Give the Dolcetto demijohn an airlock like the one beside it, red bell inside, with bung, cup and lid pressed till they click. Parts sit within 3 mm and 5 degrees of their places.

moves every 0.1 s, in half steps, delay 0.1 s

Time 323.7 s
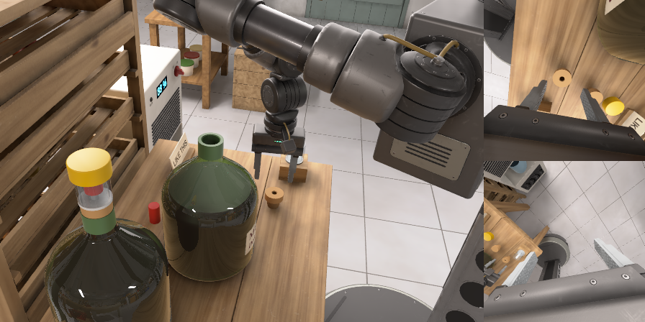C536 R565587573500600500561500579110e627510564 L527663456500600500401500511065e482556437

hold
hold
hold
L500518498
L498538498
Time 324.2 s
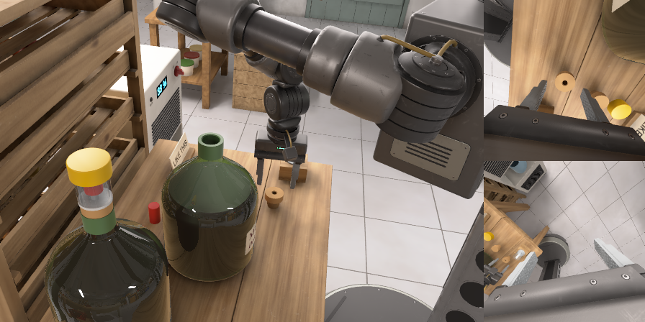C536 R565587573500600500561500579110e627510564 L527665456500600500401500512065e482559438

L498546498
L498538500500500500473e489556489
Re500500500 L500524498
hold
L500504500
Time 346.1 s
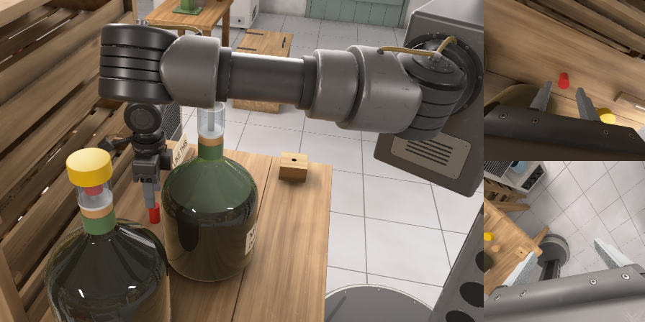C536 R565587573500600500561500579110e627509565 L459664439500600499503501600046e469563388

hold
L500514498
L500528498
L502536498
L500530498502500500475
L500518498
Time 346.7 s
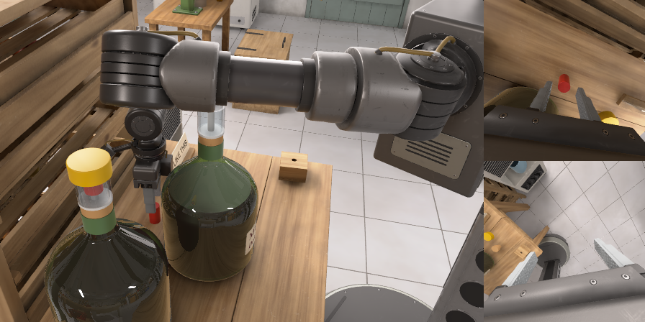C536 R565587573500600500561500579110e627509565 L459668439500600500503500600046e469566389

L500506500
hold
L502502500500500500496
L500502500
hold
hold
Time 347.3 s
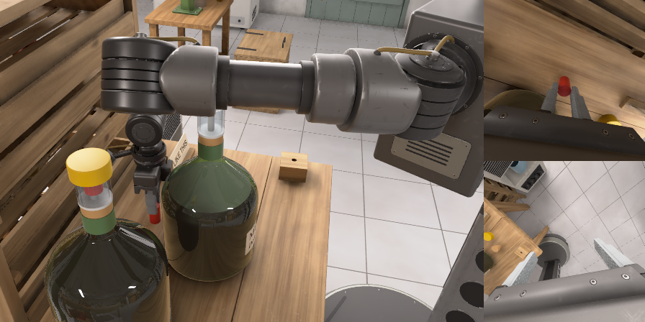C536 R565587573500600500561500579110e627509565 L459670439500600500503500600024e469567388

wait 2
L500486500
L500466500
L500434500
L500410500e507442487
L502392500
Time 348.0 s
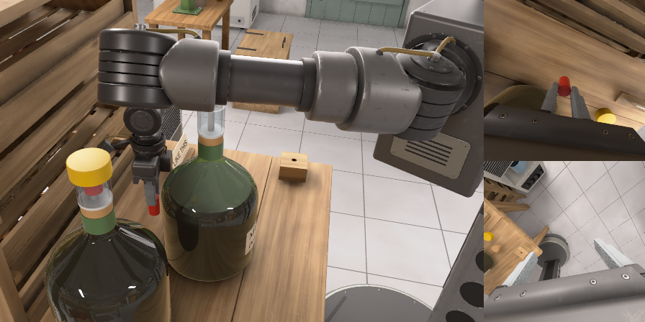C536 R565587573500600500561500579110e627509565 L459662439500600501503499600024e469564387

L504384498498498500500
L504380498498492500500
L506382495498486500500e519430484
L509382493500484500500e525420485
L511380491500482500500e531414485
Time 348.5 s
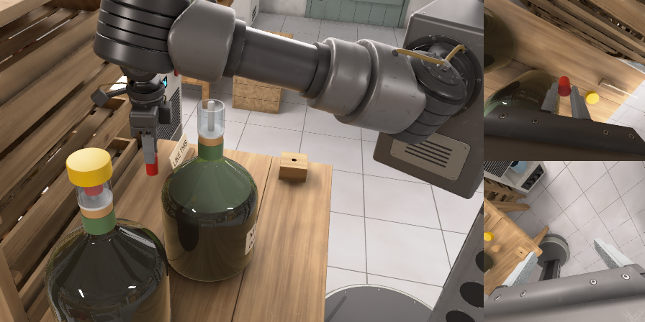C536 R565587573500600500561500579110e627510564 L460633438500600500497500600024e472547382

L515382490500482498500e537410486
L519384488498482498500e543408488
L525384485498480500500e547412485
L528388481500480500500e552418481
L536392476500478500500e556424474
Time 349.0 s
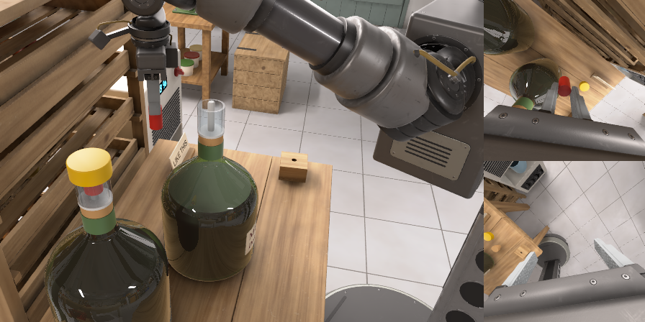C536 R565587573500600500561500579110e627510564 L465603435499600500481500598024e482525378

L545396471500476498500e561428470
L557404462500474498500e562434462
L568416455500474498500e558450452
L577440450498474500500e546474441
L581464448498476500500e536492438
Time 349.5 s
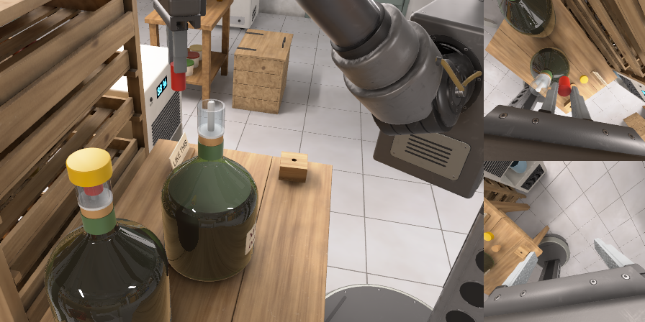C536 R565587573500600500561500579110e627510564 L478579426500600501460499592024e497508368

L568488455500484498500e523502447
L549500469500492498500
L527504485
hold
hold
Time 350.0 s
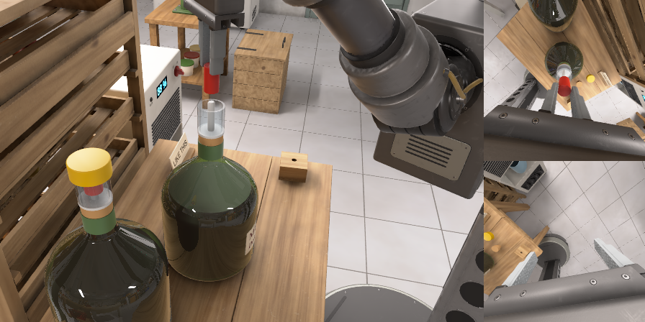C536 R565587573500600500561500579110e627510564 L491576418500600500451500587024e503507356

hold
hold
L500514498
L500528498
L500532500
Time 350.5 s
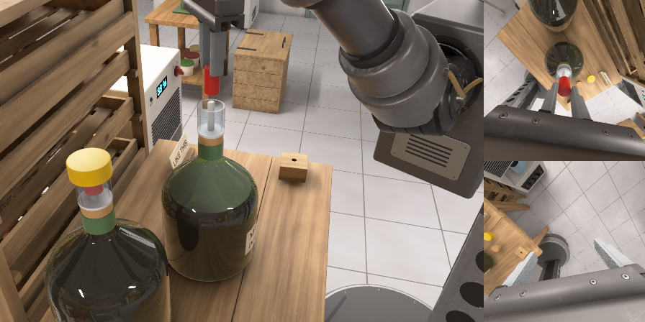C536 R565587573500600500561500579110e627510564 L491578418500600500451500587024e502508356

L500528500
L500530500
L500536500
L500542500
L500542500
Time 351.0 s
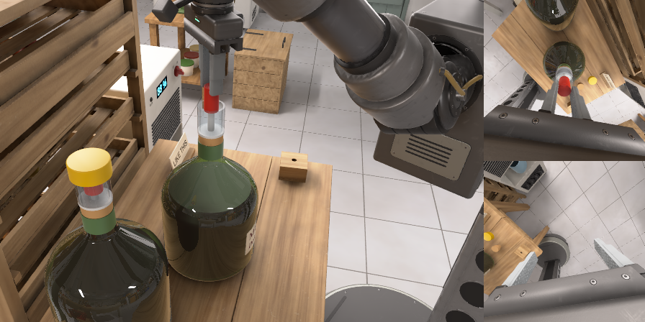C536 R565587573500600500561500579110e627510564 L491587418500600500451500587024e498512356

L500530500
L500516500
hold
hold
hold
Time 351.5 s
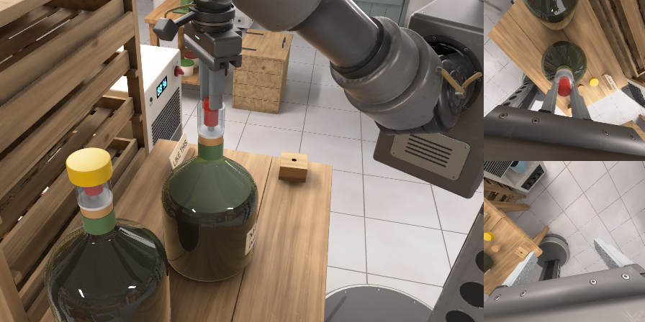C536 R565587573500600500561500579110e627510564 L491592418500600500451500587024e495515356

hold
L500500500500500500510
L500500500500500500509
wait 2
L500488502
L502464504e518478502
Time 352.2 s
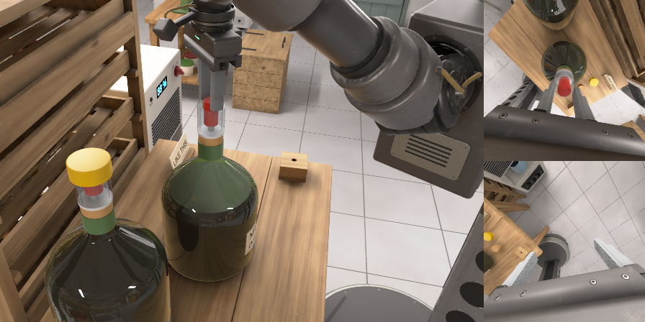C536 R565587573500600500561500579110e627510564 L491592418500600500451500587033e495515356

L507456529e519464526
L513468569500504500500e509458565
L516490603500510500500e494462599
L516506617500518500500e489472612
L514518617500526500540e487484616
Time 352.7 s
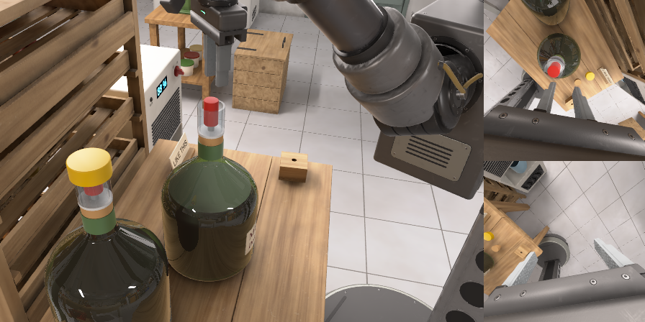C536 R565586573500600500561500579110e627510564 L493585429500600500454500589033e497508367

L511530611500530500540e485496616
L506544604502532500540e483508612
L502560598502534500533e480522606
L495576589502536500500e478534599
L492588577502536500500e475544591
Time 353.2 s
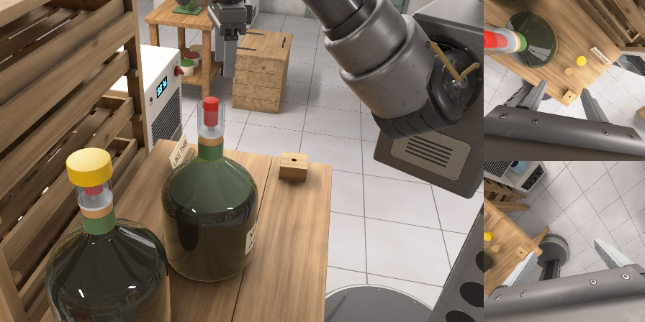C536 R565587573500600500561500579110e627510564 L495596459500600499481501598077e493509401

L486598562502536500500e472554581
L485606550502534500500e471562571
L482612538502534500500e470570561
L481612530502534500500e463586548
L478614520500534500500e462590540
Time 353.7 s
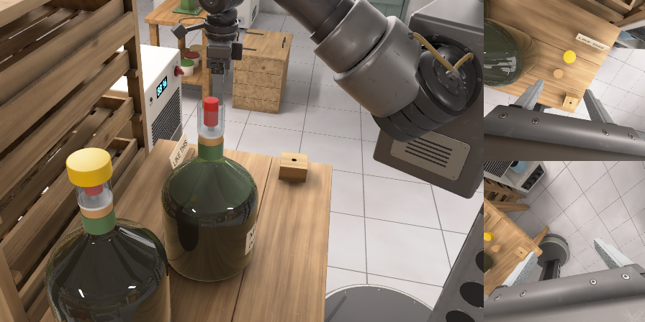C536 R565587573500600500561500579110e627510564 L492621473500600500511500599077e485525419

L479614514500534502500e463596532
L479618508502536502500e466598525
L480616504502536500500
L480614500500536500500e477592514
L484606498500532502500e483592514
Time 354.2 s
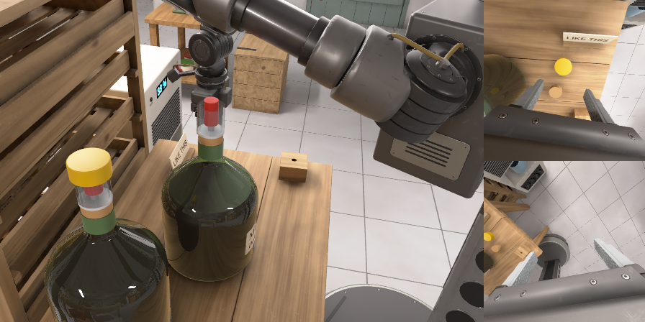C536 R565587573500600500561500579110e627510564 L487650477501600500541500591077e478549426

L490592497500522502500
L494570497
L498544498502504500500
L500520500
hold
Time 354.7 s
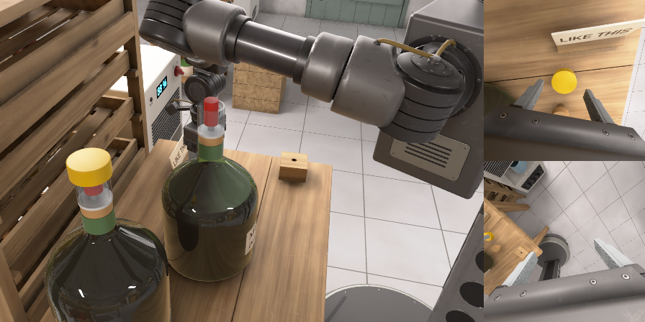C536 R565587573500600500561500579110e627510564 L485668476500600500553500585077e477561428

hold
hold
L500518498e498520500
L500536498e496546496
L500546498
L498538498500500500475
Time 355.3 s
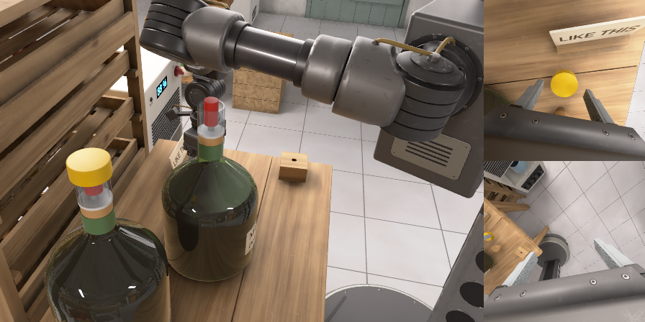C536 R565587573500600500561500579110e627510564 L485673476500600500553500585077e476568427

L500522500
L502510500
hold
L500502500500500500496
hold
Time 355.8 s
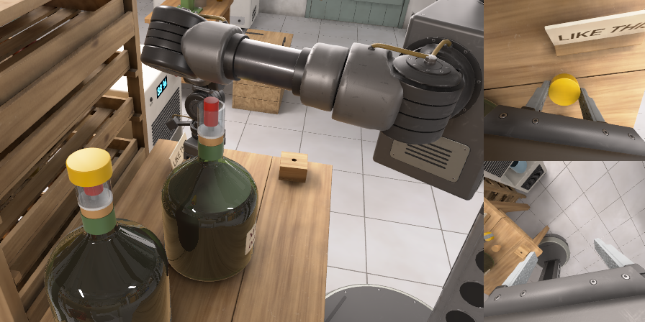C536 R565587573500600500561500579110e627510564 L485677476500600500553500585055e476570428

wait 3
L500486500
L500466500
L500434500
L500412498500498500500
L502394496500492500500
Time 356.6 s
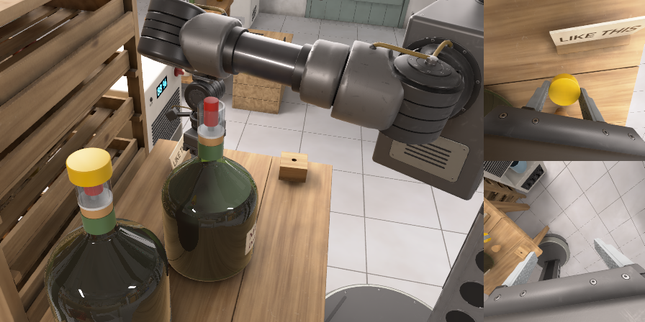C536 R565587573500600500561500579110e627510564 L485669476500600500553500585055e476566427

L503390490498486498500e501424474
L504388481498476496500e503424468
L508388475498468496500e504424459
L509388469498464496500e505430451
L509388465498464496500e509432449
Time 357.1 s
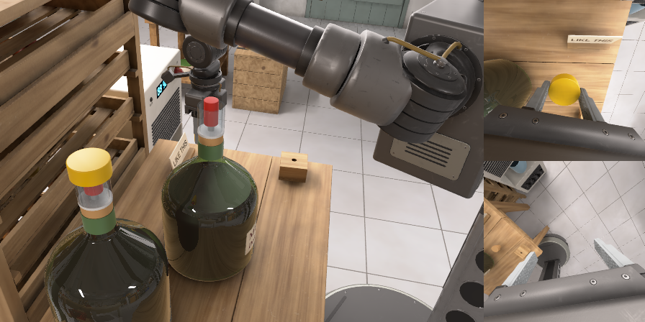C536 R565587573500600500561500579110e627510564 L486641472502600500536499593055e476547418

L508388461497464494500e510434443
L510390457497464494500e518426440
L509392451497464494500e526420435
L509394445500464496500e529424427
L508400439500466496500e534428420
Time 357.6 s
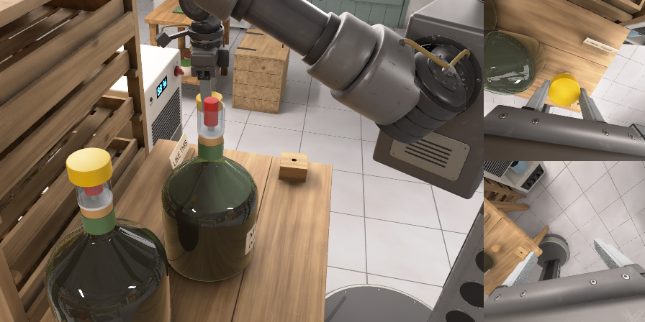C536 R565587573500600500561500579110e627510564 L488613461506600500505500600055e479529403

L509404433500466496500e534440416
L507410425499464494500e539444410
L506416417499462494500e542452401
L505428407499462494500e540470396
L506438401500462496500
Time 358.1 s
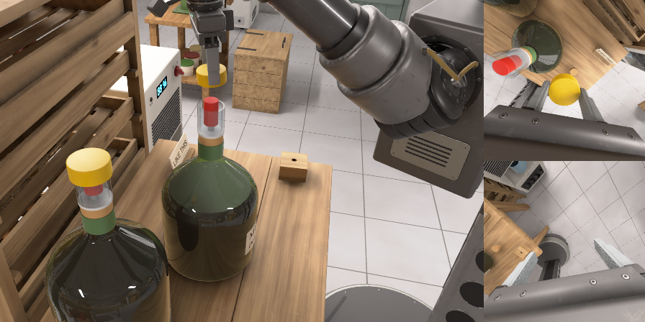C536 R565587573500600500561500579110e627510564 L490590443509600503474500597055e489514381

L502456397500464496500
L498472402500470496500
L498488418500480496500e524514421
L498496442e527502447
L499500470e518496474
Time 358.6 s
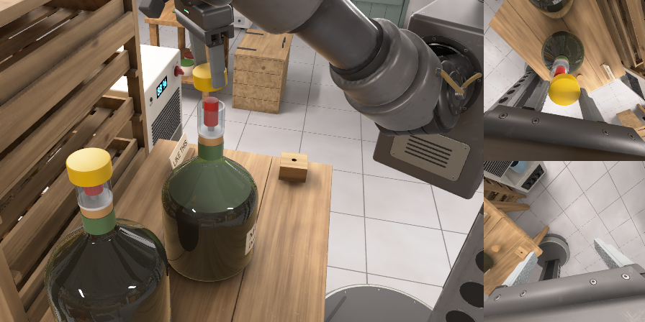C536 R565587573500600500561500579110e627510564 L490582419511599506451500587055e497515353

Le507498491
hold
hold
hold
L500520498
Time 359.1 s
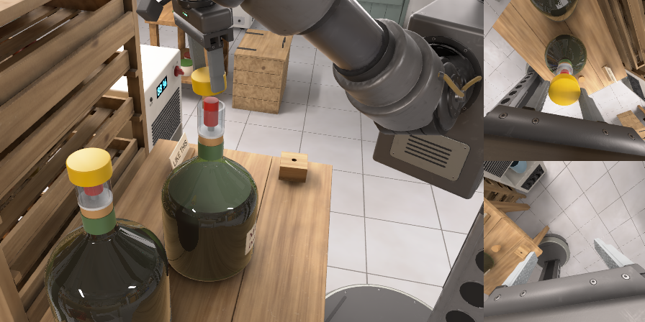C536 R565587573500600500561500579110e627510564 L490582418511599506451500587055e498515352

L500538500
L500542500
L500532500
L500518500
L502508500
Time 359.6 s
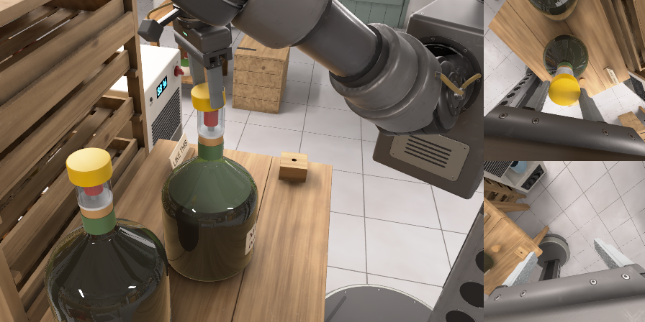C536 R565587573500600500561500579110e627510564 L490590417511599506451501587055e495520352

L506502503
L511502505
L509504505
L504504504
L502504502
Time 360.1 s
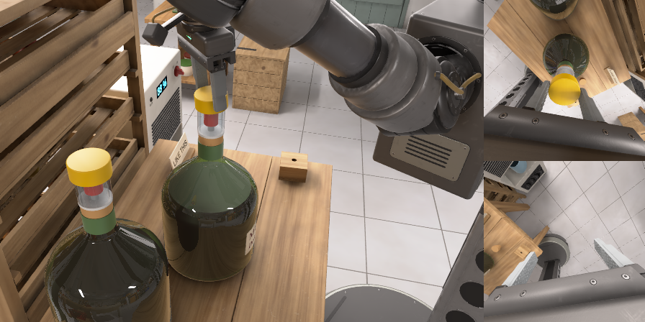C536 R565587573500600500561500579110e627510564 L491591418510599505451500587055e494520352

L502504502
hold
hold
hold
L502500500502500500511
hold
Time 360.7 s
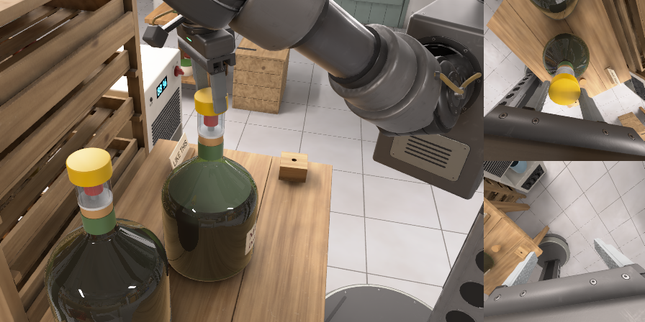C536 R565587573500600500561500579110e627510564 L491591418511599505451500587055e494520352

hold
hold
L498498500498500502500
L496496498495500507500
L498486500493500513500
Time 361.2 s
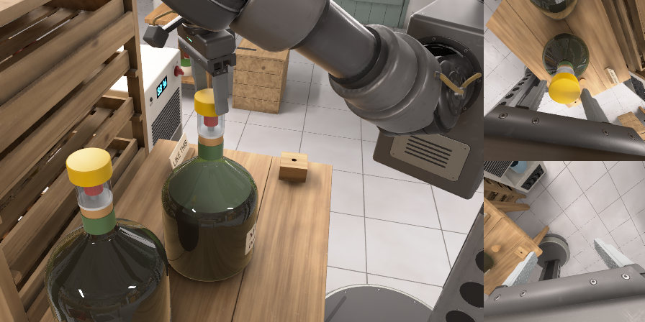C536 R565587573500600500561500579110e627510564 L491591418509599505451500587066e494519353

L500470500492500517500e522458520
L502468500493500515500
L502480500
L500496500498500502500
hold
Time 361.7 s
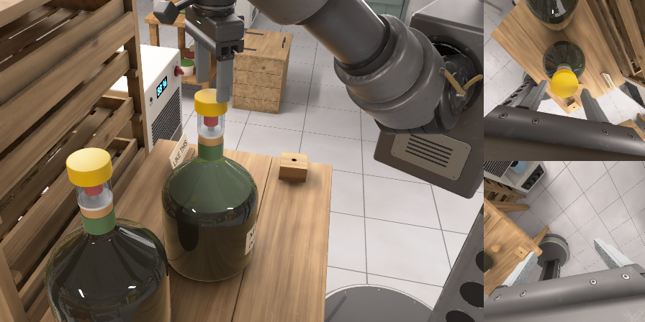C536 R565587573500600500561500579110e627510564 L491586418500600501451499587066e498513355

hold
hold
L502500500500500500472
hold
L500500500
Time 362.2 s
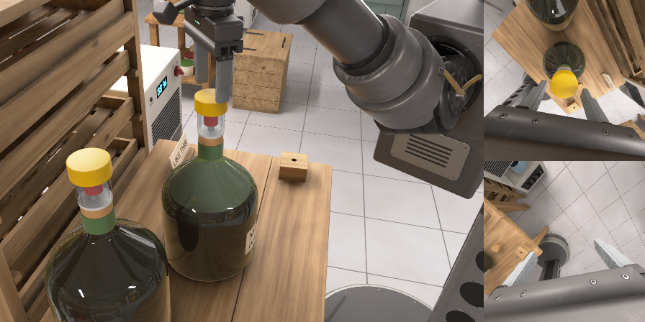C536 R565587573500600500561500579110e627510564 L491586418500600500451500587064e498513356

hold
hold
hold
L500502500
L500508500
L500516500
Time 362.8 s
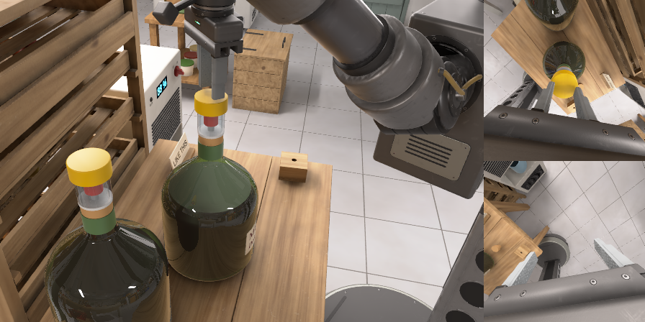C536 R565587573500600500561500579110e627510564 L491587418500600500451500587038e498513356

L500520500
L500522500
L500526498
L500528498
hold
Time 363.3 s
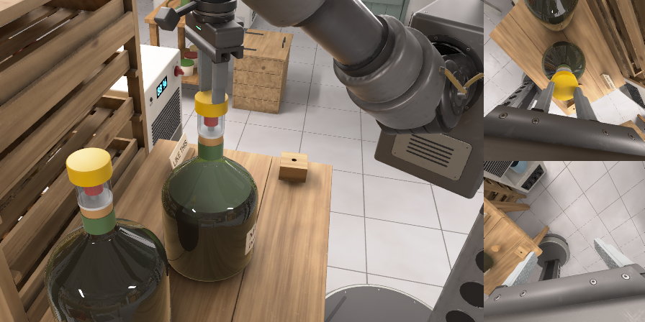C536 R565587573500600500561500579110e627510564 L491589418499600500451499587038e496514356

hold
hold
L506494501
L519462506500500498540
L554446521500500498540e533458509
L590450533502500500540e536452519
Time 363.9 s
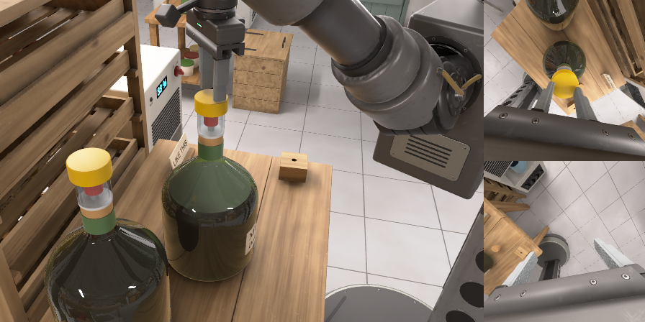C536 R564587573500600500561500579110e627510564 L493585419500600500451500587038e500510357

L606470540500502500540e531454527
L598484538500500500540e515470533
L573492531500500498540e499486532
L552496521500500498540e494494523
L527498509500500498527
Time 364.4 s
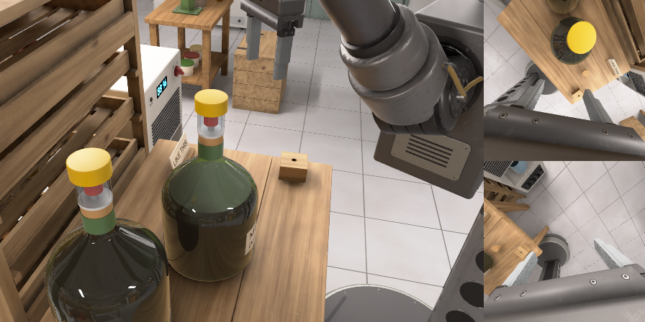C536 R565587573500600500561500579110e627510564 L515579428499600500451500587089e503503364

L512500503
hold
hold
hold
hold
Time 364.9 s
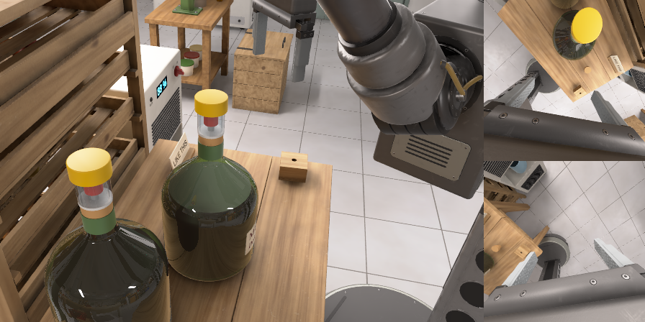C536 R565587573500600500561500579110e627510564 L518578428500600500451500587109e503503365

hold
hold
hold
hold
hold
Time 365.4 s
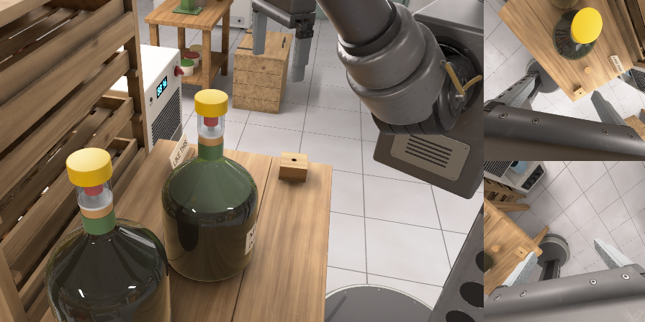C536 R565587573500600500561500579110e627510564 L518578428500600500451500587109e503503365

hold
hold
hold
hold
hold
